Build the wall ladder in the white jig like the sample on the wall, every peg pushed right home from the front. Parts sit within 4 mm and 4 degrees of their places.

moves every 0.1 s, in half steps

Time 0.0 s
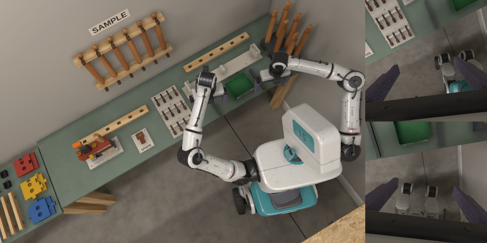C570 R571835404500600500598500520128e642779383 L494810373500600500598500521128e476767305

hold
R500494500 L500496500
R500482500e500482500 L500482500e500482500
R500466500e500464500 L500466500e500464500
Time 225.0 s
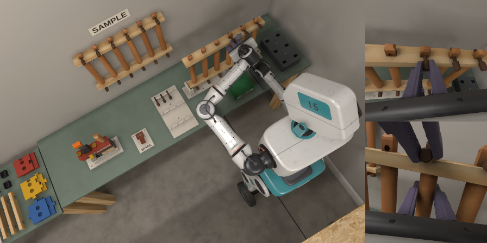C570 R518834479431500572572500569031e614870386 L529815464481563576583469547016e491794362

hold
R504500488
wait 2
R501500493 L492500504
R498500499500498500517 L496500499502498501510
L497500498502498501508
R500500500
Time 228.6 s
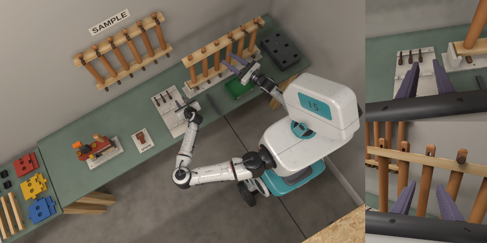C570 R518833452425500566566500575048e623876378 L450871408463564567587499549032e463814290

L451586533
L454584543
L456576547
L461568543
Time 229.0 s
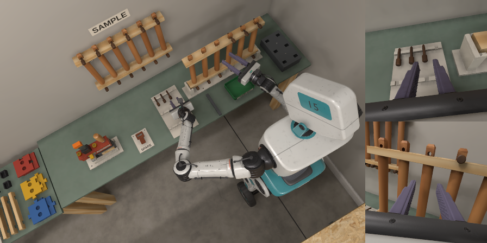C570 R518834452425501566566500575048e623876378 L440890417463565567587500549032e463821301

L471550534
R500500500 L483530522
L491512511
hold
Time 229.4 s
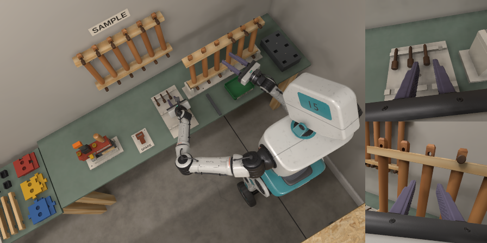C570 R518834452425501566566500575048e623876378 L435898422463564567587500549032e465826307

hold
hold
R490500510 L498504506
R477500520 L494510511
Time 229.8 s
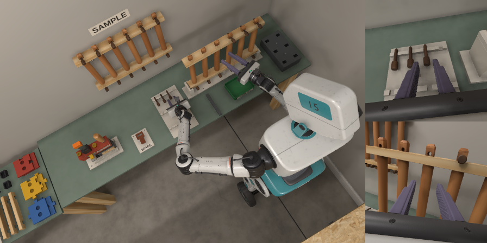C570 R517834453425500566566500575048e623876378 L435898422462564567587500549032e465826308

R459500537 L491518518
R445500548 L490520523
R440500555 L493518519e505504526
R442500552502502501500 L495514514
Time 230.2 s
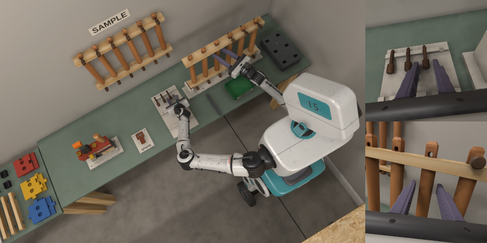C570 R505834464425500566566500575048e614870385 L433902427462565567587500549032e466828313

R455498539
R470500525 L499500502
R487500513
hold
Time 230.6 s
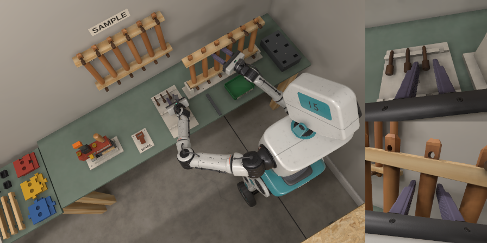C570 R500834469426500567567500574048e608866388 L433903427462564567587500549032e466828314

hold
R500500500500500500460 L500500500500500500468
R500500500500500500460
R500500500500500500460
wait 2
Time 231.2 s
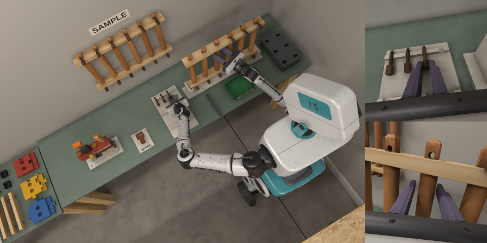C570 R500833469426500567567500574048e608866388 L433903427462564567587500549017e466828314

hold
R500500500500500500462
hold
L500498500
L498486499
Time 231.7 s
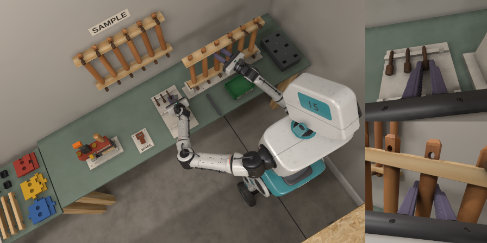C570 R500833469426500567567500574031e608866388 L433903427462564567587500549016e466828314

L500468497
L511448483
L526432467
L538426448
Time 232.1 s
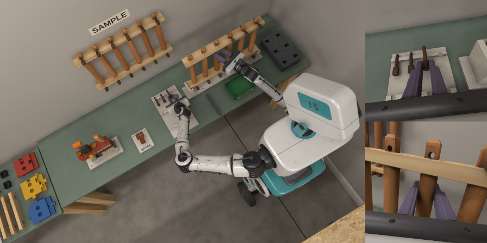C570 R500833469426500567567500574031e608866388 L435892423462564567587500549016e464823308

L545428436
L547428433
L549430434
L551428441
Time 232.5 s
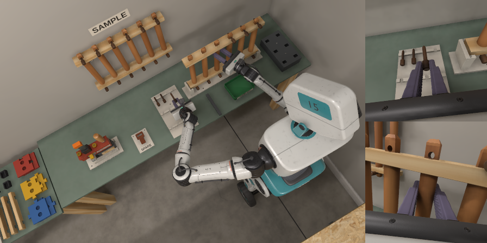C570 R500833469426499567567500574031e608866388 L445876409462564567587500549016e463815291

L552424446501500498500
L554416463
L557414478500502497500
L560410498501502496500e496474505
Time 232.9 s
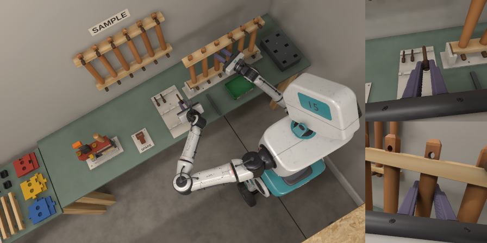C570 R500833469426499567567500574031e608866388 L457858400463564567587499549016e464809282

L557410514e494482531
L559410525502500497500e489484547
L559412528501500496500
L558410527502500497500
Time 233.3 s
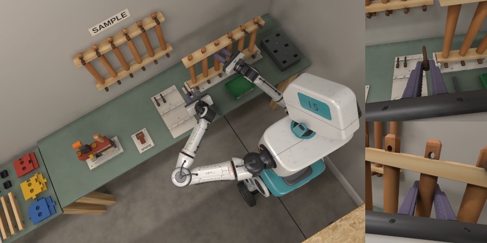C570 R500833469426499567567500574031e608866388 L470838404465564568587496549016e462805291

L559412528502500497500
L563418533504500495500
L569428538504500495500
L579444546504500495500
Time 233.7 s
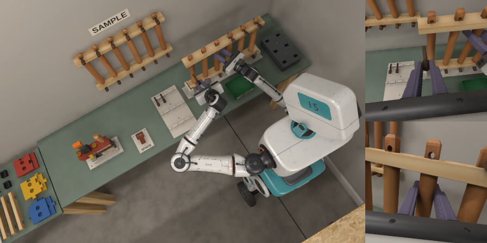C570 R500833469426499567567500574031e608866388 L484820411467564569587492549016e462799308

L586460552504500495500e523466604
L590478557504500495500e532468603
L592492558504500495500
L592500558504500495500
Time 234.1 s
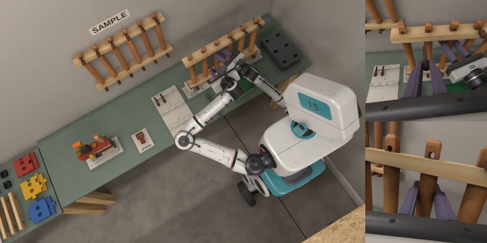C570 R500833469426499567567500574031e608866388 L504815423469564570586488549016e468793331

L588502560504500495500
L571502565504500495500
L547502567e542496557
L517502553501502498500e522494527
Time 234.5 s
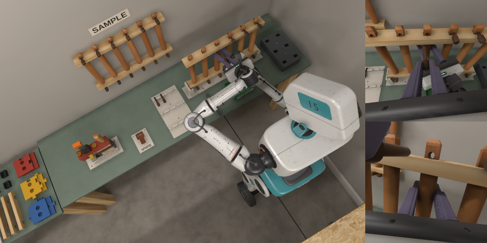C570 R500833469426499567567500574031e608866388 L519815437470564571586485550016e479792349

L493500535e507500508
L489500517
hold
hold
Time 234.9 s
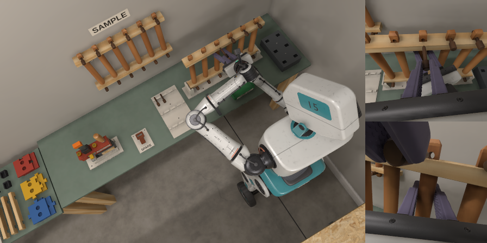C570 R500833469426499567567500574031e608866388 L518815442471563572586485549016e480792350

hold
L492500507
L489500514498502499500
L487500520500504497500
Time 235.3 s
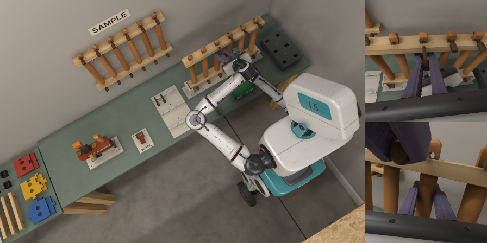C570 R500833469426499567567500574031e608866388 L517815444472564572586484548016e480792350

L484500523
R501500498 L487500523500502500500
R502500497 L490500520
R503500492 L490500520
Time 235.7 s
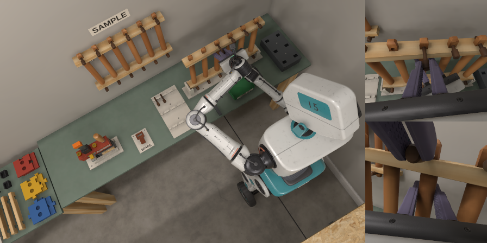C570 R500833469426499567567500574031e608866388 L514815448473564572587484547016e480793350

R505500491 L484500523
R504500488 L481500528
L480498530
L482498527
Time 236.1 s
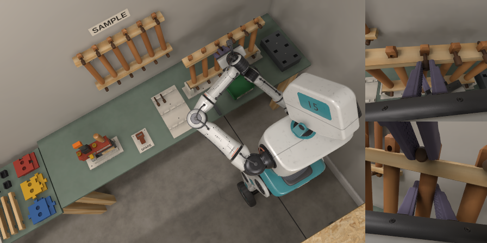C570 R500833468426499567567500574031e608866388 L512815454474565571587484546016e481793352

L487500520
L490500513
R504500488500498500500
L490500510
hold
R504500488 L491500508
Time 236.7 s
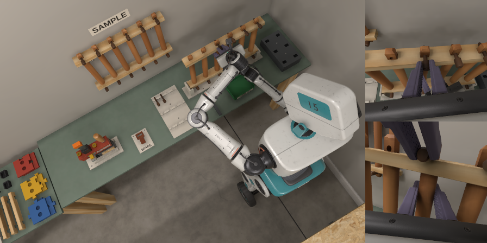C570 R500833469426500567567500574031e608866388 L511815455474565571587484546016e482793352

R501500493 L493500502
R498500499500498500517 L497500498503498502510
L498500499502498501508
R500500500
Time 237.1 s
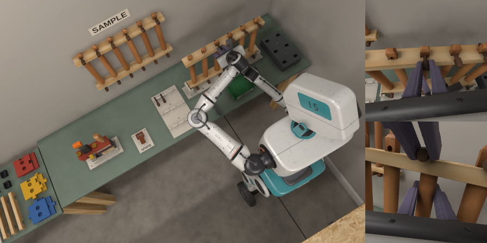C570 R500833469425500567567500575043e608866388 L511815454473564572587484547016e482794352

L498500499
hold
hold
R501500498 L502500497
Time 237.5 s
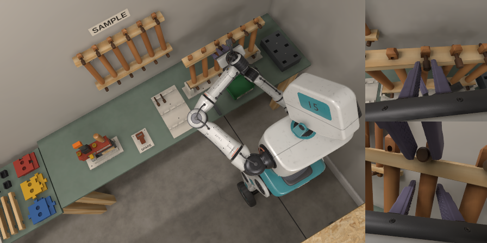C570 R500834469425500566566500575048e608866388 L511815454473564572587484547024e482794352

R510500490 L507500488e496492495
R522500482 L514498473500500500508
R537500468 L516496447
R549500457 L509494426
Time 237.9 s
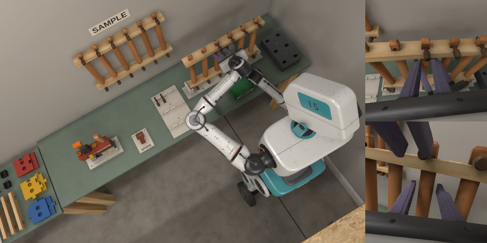C570 R506834463425500566566500575048e612869386 L514815446473564572587484547024e479793350

R554500450 L472496422499500504500
R549500450 L433500430498500506500e452506428
R528500451 L412502437496500505500e451506414
R502500451500496500500e519510489 L410502440496500505500e457508411
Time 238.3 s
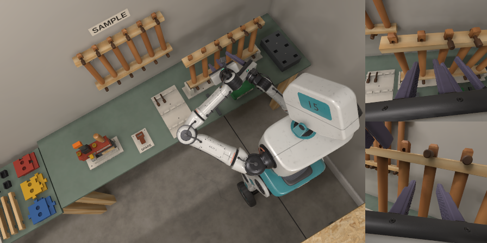C570 R514834452425500566566500575048e619875378 L499814431471564571587488547032e470794334

R464500449500492500500e499498507 L411508441496498505500e463514411
R437502457500492500500e473488502 L413520443496498505500
R440500466500492500500 L413536445496498505500
R460500477 L418548452
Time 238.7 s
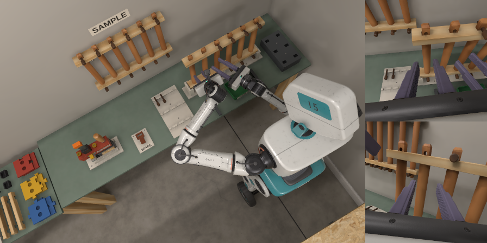C570 R503834443421500562562500579048e616874378 L480820418468564570587492548032e463798314

R482500491 L428564459498500503500
L434574464496500505500
L438580469
L439584471498498503500
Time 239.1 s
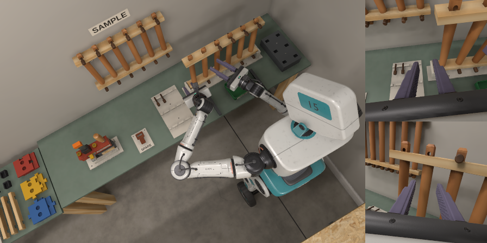C570 R502834443421500561561500579048e614873378 L466837411466565568587495548032e461805297

L440584469
L440584469499500504500
L439582471499500504500
L440584473
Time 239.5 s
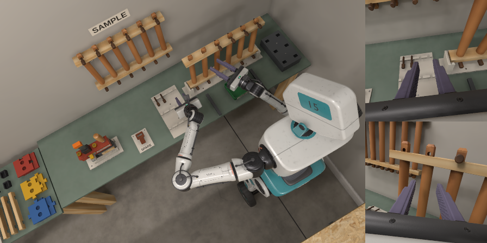C570 R502834443421500561561500579048e614873378 L453855404464564568587497548032e463809286

L442586480499498502500
L441586488498498503500
L444586504e498516516
L445588518499500502500e496522532
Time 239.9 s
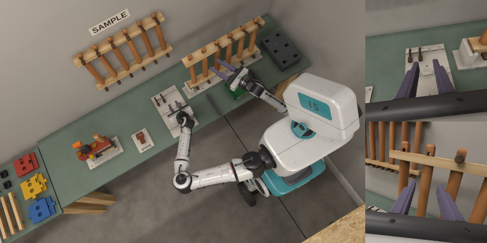C570 R502834443421500561561500579048e614873378 L441872403463565567587499549032e463812284

L449584534e495528549
L453582542e496534560
L456576547e500536566
L461568543
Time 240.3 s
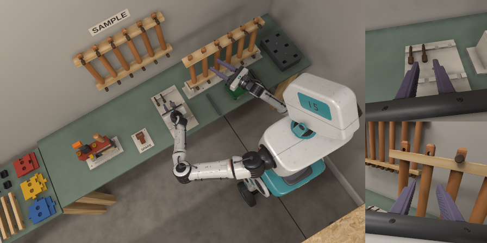C570 R502834443421500561561500579048e614873378 L429892412463565567587499549032e463819297

L471550534
L483530522
L491512511
hold
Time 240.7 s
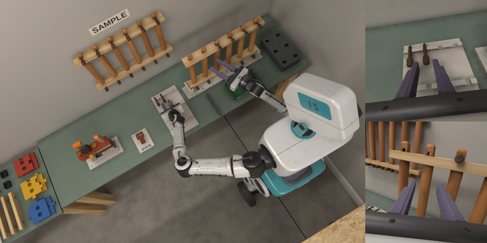C570 R502834443421500561561500579048e614873378 L426898416463565567587500549032e464823304

hold
hold
R489500507 L498504506
R475500519 L496510512
R457500533 L491516518
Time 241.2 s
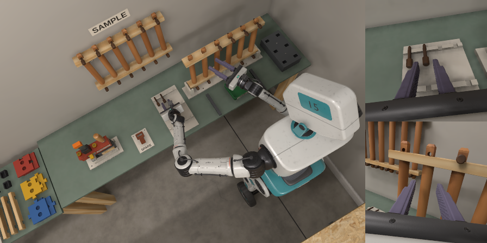C570 R499834445421500561561500579048e612872379 L426899418463564567587499549032e464824306

R443500544500498500500e464466543 L487518520
R435500548e466458560 L490516520
R439500549e468452561 L493512515
R453500537e472460539
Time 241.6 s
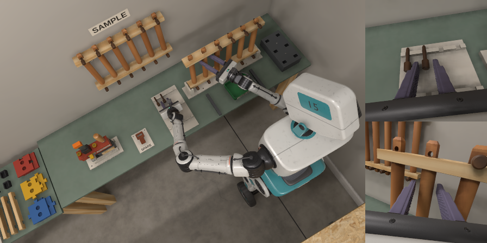C570 R486834455421500561561500579048e604863389 L423903422463565567587500549032e465826311

R470500522e478474518 L499500502
R487500510 L500500500
hold
hold
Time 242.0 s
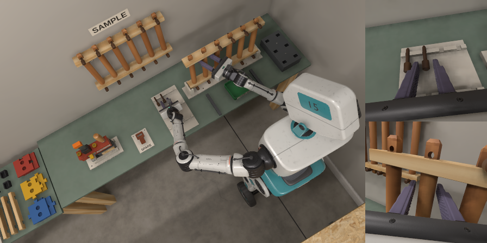C570 R482834458421500561561500579048e601860392 L423903422463565567587500549032e465826311

R500500500501500498460 L500500500502500501468
R500500500501500498460
R500500500500500500460
hold
